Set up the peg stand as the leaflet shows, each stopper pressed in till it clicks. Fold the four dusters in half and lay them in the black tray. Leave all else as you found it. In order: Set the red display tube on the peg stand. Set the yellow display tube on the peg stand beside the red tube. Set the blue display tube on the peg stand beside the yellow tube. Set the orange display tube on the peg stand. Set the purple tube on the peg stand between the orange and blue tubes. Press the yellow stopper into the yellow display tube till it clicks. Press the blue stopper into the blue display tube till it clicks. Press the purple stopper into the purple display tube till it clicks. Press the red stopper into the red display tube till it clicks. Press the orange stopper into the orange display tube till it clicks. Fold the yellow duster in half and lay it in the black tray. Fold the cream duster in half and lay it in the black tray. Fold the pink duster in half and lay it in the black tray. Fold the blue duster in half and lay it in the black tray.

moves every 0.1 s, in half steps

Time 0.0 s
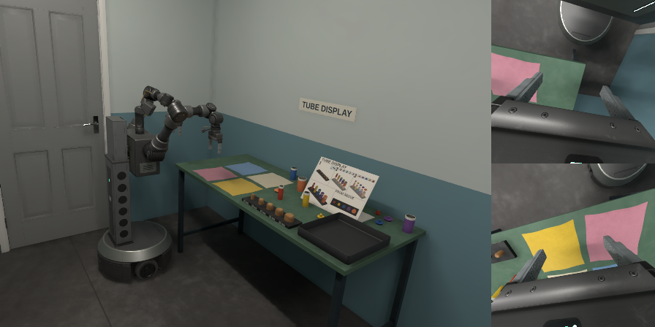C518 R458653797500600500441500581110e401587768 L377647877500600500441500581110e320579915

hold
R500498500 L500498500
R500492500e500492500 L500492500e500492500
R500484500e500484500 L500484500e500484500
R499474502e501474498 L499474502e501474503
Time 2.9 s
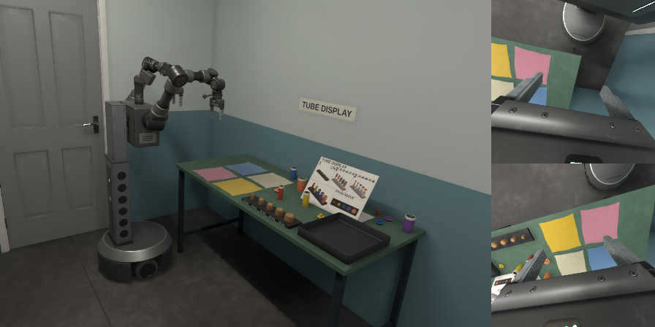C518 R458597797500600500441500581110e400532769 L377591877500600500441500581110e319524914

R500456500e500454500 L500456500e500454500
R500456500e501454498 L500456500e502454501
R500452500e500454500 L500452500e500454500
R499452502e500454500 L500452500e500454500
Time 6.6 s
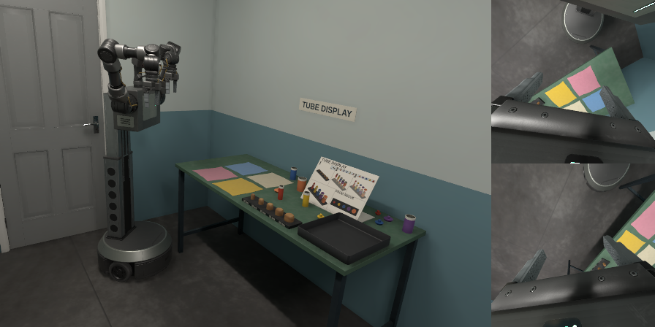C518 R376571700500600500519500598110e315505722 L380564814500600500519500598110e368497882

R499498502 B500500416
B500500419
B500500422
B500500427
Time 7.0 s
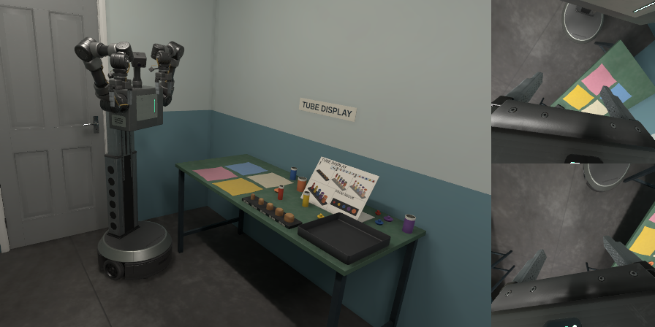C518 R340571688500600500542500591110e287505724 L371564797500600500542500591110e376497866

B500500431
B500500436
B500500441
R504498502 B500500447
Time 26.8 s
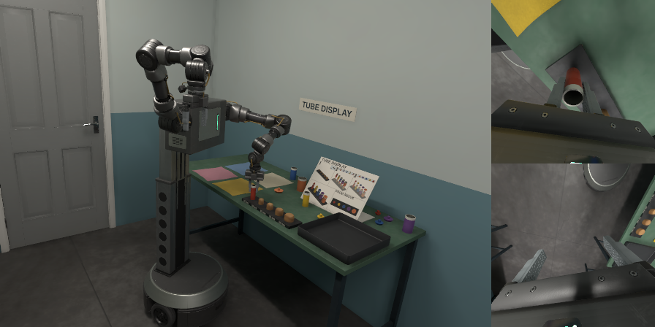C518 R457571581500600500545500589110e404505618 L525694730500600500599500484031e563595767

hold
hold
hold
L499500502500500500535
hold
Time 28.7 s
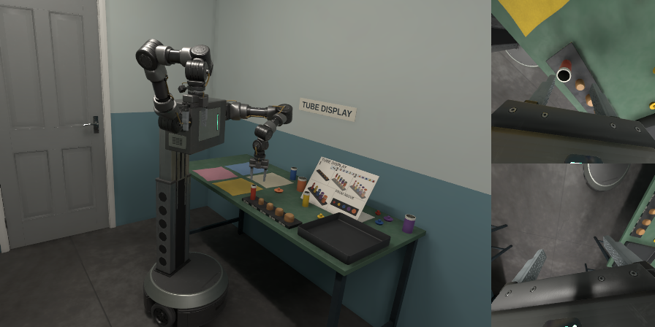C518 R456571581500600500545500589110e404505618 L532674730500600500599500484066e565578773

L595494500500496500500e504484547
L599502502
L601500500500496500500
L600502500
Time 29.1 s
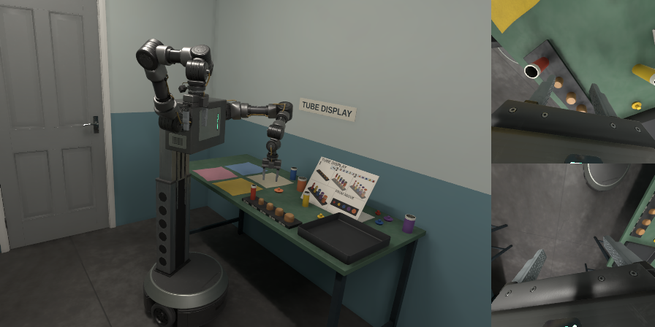C518 R457571581500600500545500589110e404505618 L551673730499600500599501486066e566576782

L600502500498496499500
L600502500499496497500
L599502502e499496493
L600502500501498498500
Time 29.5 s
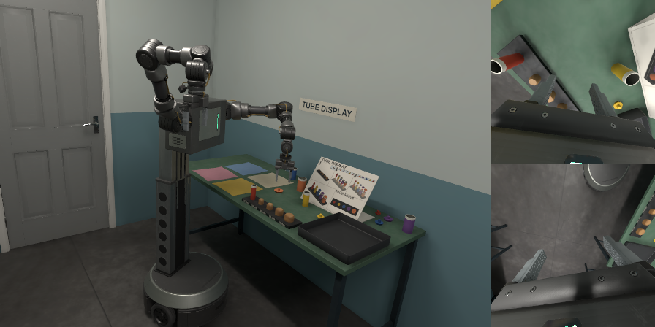C518 R457571582500600500545500589110e404505618 L570674730499600500599501489066e566576784

L600500500501496498500
L598502499
L597502501500496500500
L595506500
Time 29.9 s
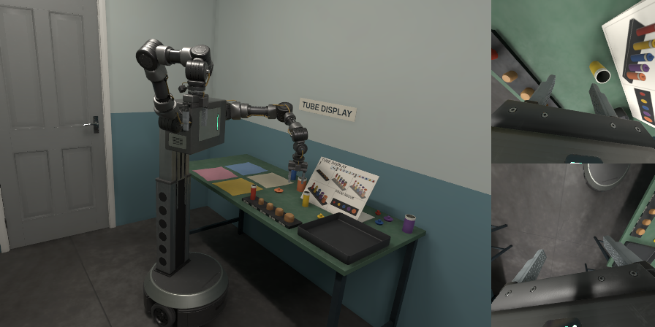C518 R457571581500600500545500589110e404505618 L590674730499600500600501491066e565577779

L591512500498496499500
L572530499
L552548500501498498500
L529566499
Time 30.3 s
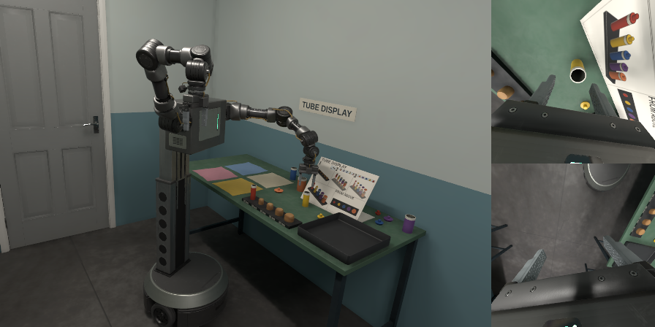C518 R457571581500600500545500589110e404505618 L605679730499600499600501493066e564583769

L513576499
L504574502
L499566502
L500552500
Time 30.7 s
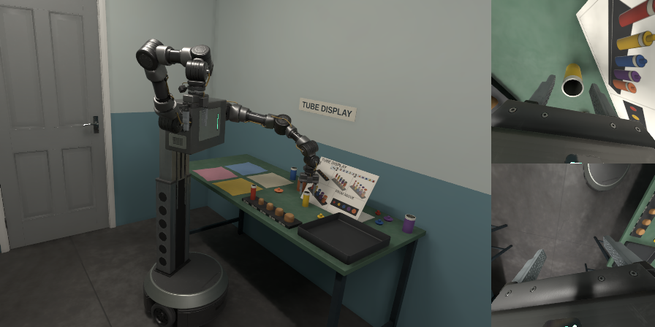C518 R457571581500600500545500589110e404505618 L606693730499600500600501493066e562595764

L500538500
L500522500
hold
hold
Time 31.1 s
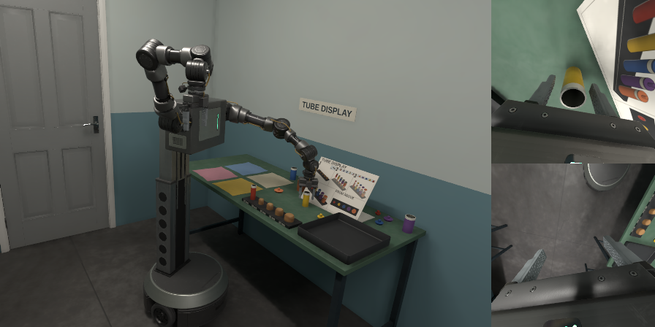C518 R457571581500600500545500589110e404505618 L606699730500600500600500493066e561599762

hold
L500500500500500500496
L500500500
hold
L500500500500500500496
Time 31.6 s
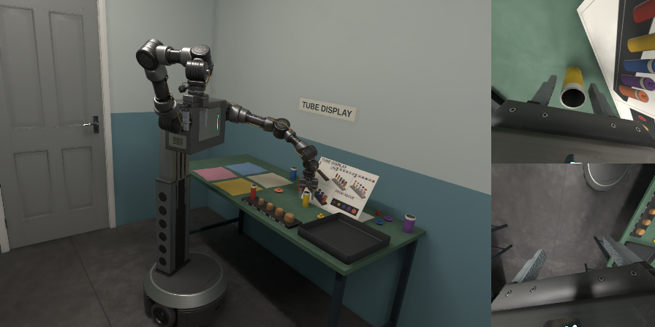C518 R457571581500600500545500589110e404505618 L606699730500600500600500493062e561599762

hold
L500500500500500500496
hold
L500500500500500500496
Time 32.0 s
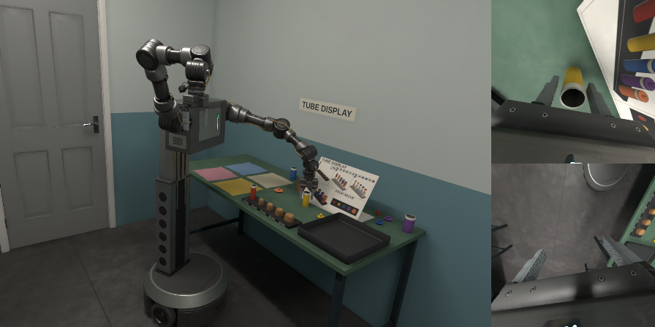C518 R457571581500600500545500589110e404505618 L606699730500600500600500493054e561599762

hold
L499498502500500500496
hold
L500498500500500500496
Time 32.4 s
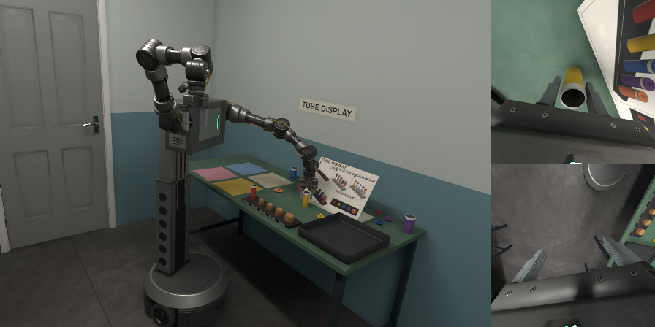C518 R457571581500600500545500589110e404505618 L606699730500600500600500493046e561599762

hold
L500500500500500500496
hold
L500500500500500500496
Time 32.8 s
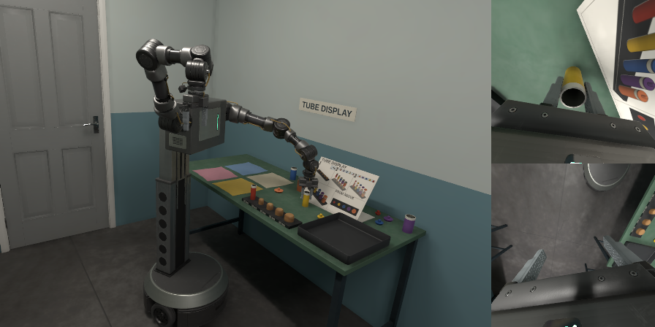C518 R457571581500600500545500589110e404505618 L606699730500600500600500493037e561599762

hold
L500502500500500500496
L500500500500500500505
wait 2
L499488502
L499470502
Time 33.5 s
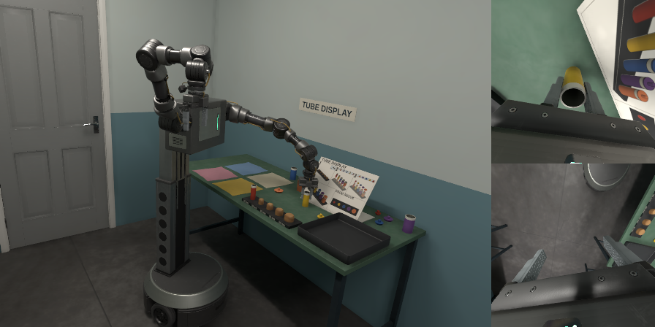C518 R457571581500600500545500589110e404505618 L606698730500600500600500493037e561599762

L500448500
L498434499
L492426499
L482426497500500500500
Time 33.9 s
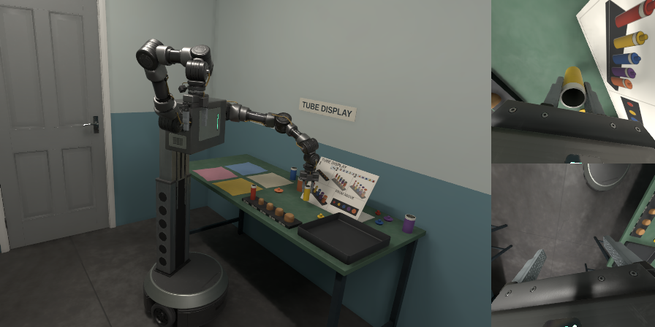C518 R457571581500600500545500589110e404505618 L606688730500600500600500493037e563590767

L466440493
L450458490500502500500
L433476485
L421488483500504500500
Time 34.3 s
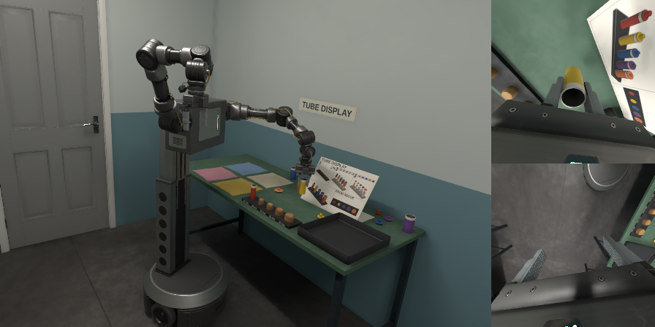C518 R457571581500600500545500589110e404505618 L597677728501600500600499492037e565582774

L413498480
L409500480499504502500
L409500480
L409500480499504502500e500496500
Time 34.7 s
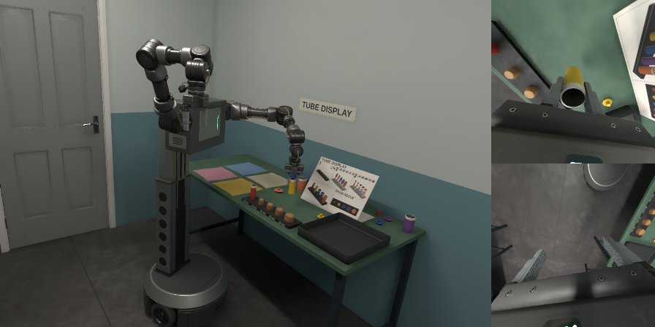C518 R457571581500600500545500589110e404505618 L582677725501600500599499490037e565582778

L409500480
L408500477500504500500
L409500480
L410500478500504500500
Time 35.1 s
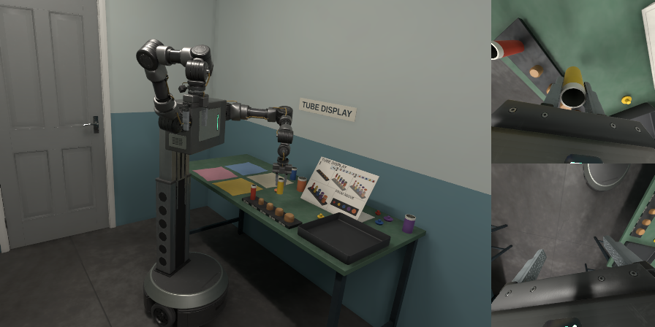C518 R457571581500600500545500589110e404505618 L562677720501600499599499488037e565582775

L409500480501504503500
L411500481501504503500
L415502480
L426506485500502500500e491504459
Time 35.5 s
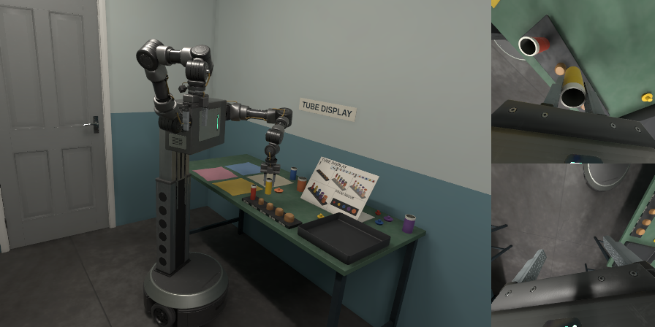C518 R457571581500600500545500589110e404505618 L545677716500600500599500486037e564584768

L449518488500502500500
L471528492
L490534498
L497528501
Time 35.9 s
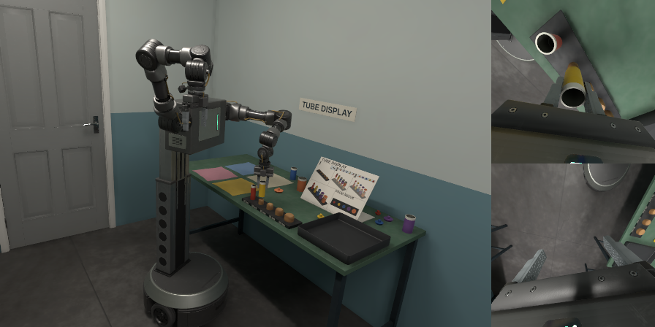C518 R457571581500600500545500589110e404505618 L537682714500600500599500485037e563587763

L502516501
hold
hold
hold
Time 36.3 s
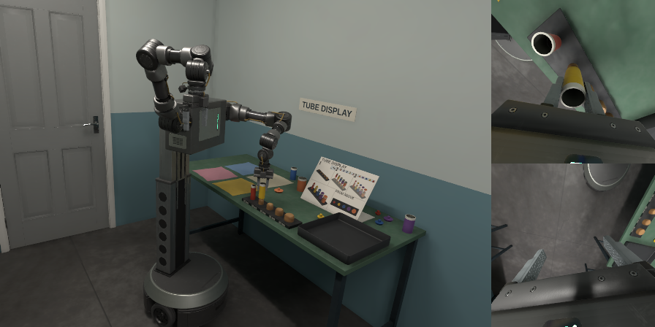C518 R457571581500600500545500589110e404505618 L537684715500600500599500485037e563589763

L499502502
L499508502
L499512502500502500500
L500512500
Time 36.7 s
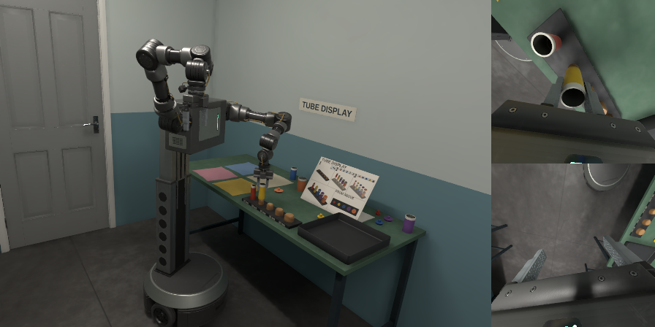C518 R457571581500600500545500589110e404505618 L537685715500600500599500484037e563590763

L500512500
L500512500
L500512500
L500512500
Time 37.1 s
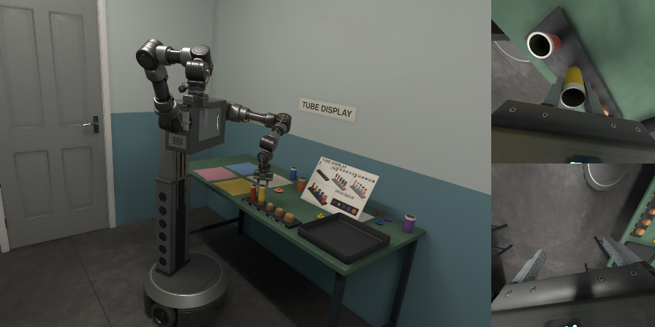C518 R457571581500600500545500589110e404505618 L537687715500600500599500484037e562591763

L500512500
L500512500
L500512500
L500512500
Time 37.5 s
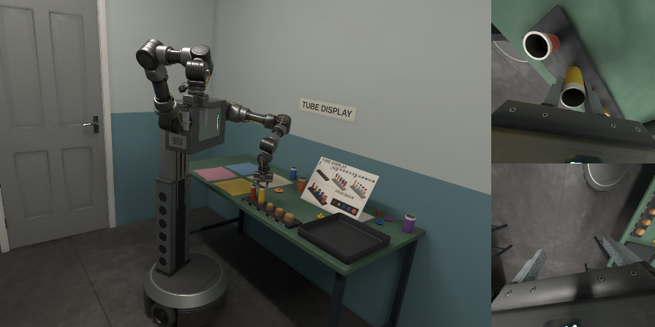C518 R457571581500600500545500589110e404505618 L537690715500600500599500484037e562593762

L500512500
L500512500
L500512500
L500512500
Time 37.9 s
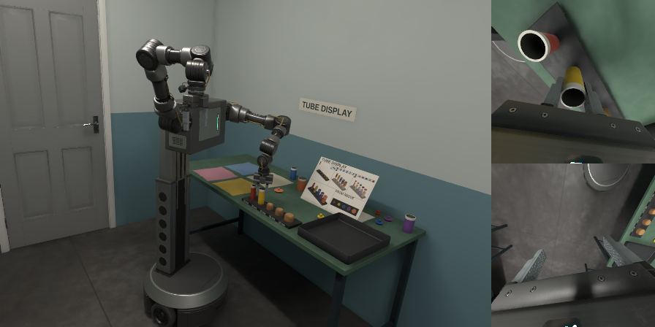C518 R457571581500600500545500589110e404505618 L537692714500600500599500484037e562595762

L499512502
L499510502
L500508500
L500500500
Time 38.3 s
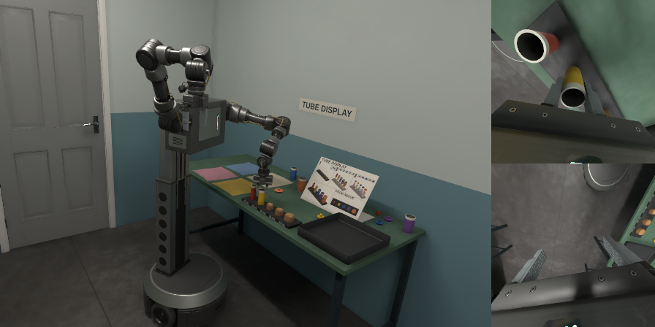C518 R456571581500600500545500589110e404505618 L537694714500600500599500484037e562596762

hold
hold
hold
hold
hold
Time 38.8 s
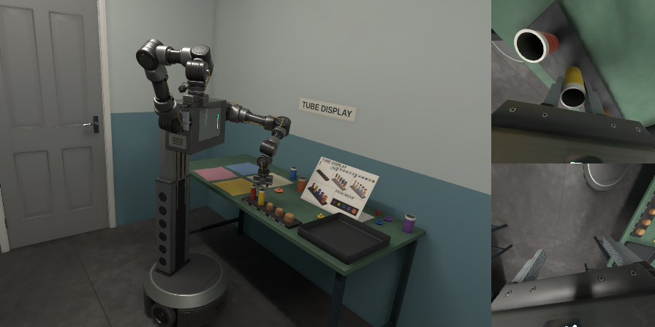C518 R457571581500600500545500589110e404505618 L537694714500600500599500484037e562596762

L499500502500500500537
hold
hold
hold
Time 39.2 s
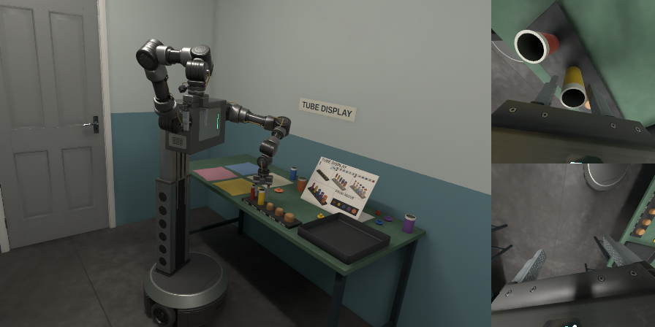C518 R457571581500600500545500589110e404505618 L537694715500600500599500484063e562596762

hold
hold
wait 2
L500492500
L500476500
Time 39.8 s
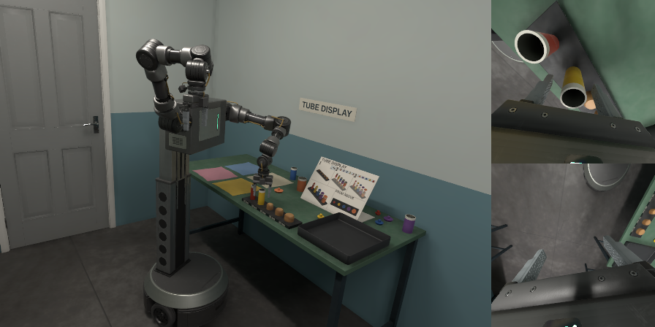C518 R457571581500600500545500589110e404505618 L537693715500600500599500484074e562596762

L500454500
L500432500
L503422508e507434509
L511424522500498500500e507416520
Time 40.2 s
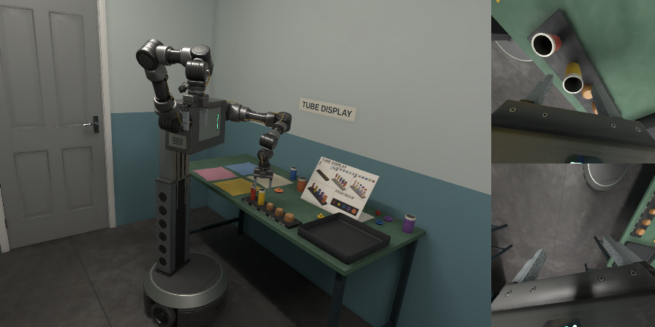C518 R457571581500600500545500589110e404505618 L537682715500600500599500484074e563588764

L519440543502496501500e509428541
L531464567501494503500e511456569
L541482586499492502500
L547494597500490500500
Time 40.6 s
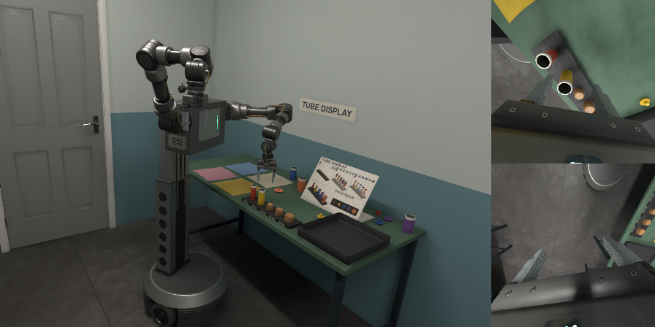C518 R456571581500600500545500589110e404505619 L543673726500600500599500488074e565577776

L547502601500490500500
L548502600500490500500
L548500600500490500500
L546500599502492501500e486494609
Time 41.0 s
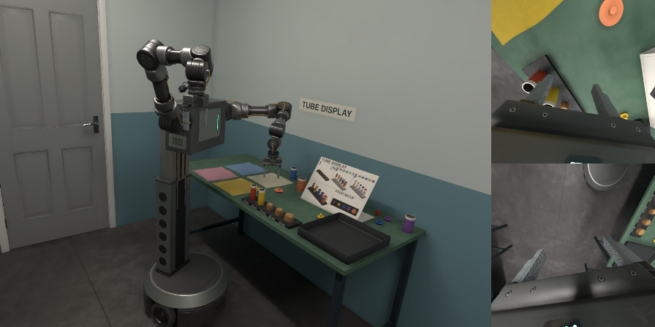C518 R457571581500600500545500589110e404505619 L552673746500600499600500494074e565578799

L547502601502492501500e479494604
L547502601501490498500e474496602
L547502601501490498500
L548500600500490500500
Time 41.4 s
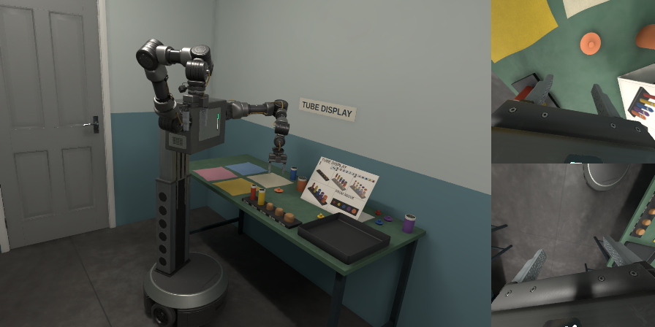C518 R457571581500600500545500589110e404505618 L561673765500600500600500500074e560577820

L546500599500490500500
L547500601500490500500
L548500600501492498500
L548502600502492501500
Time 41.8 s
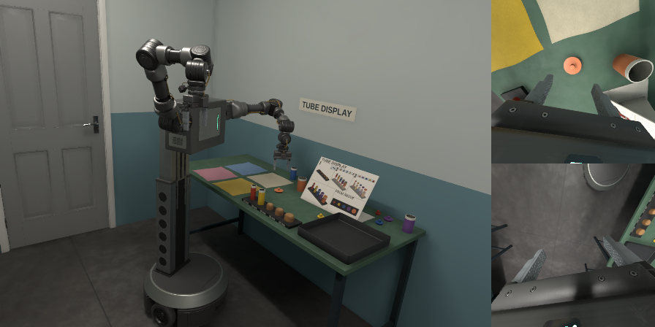C518 R457571581500600500545500590110e404505618 L570674783500600499600500506074e552578837

L548502600502490501500
L547500601501490498500
L547500601501490498500
L546500599501490498500
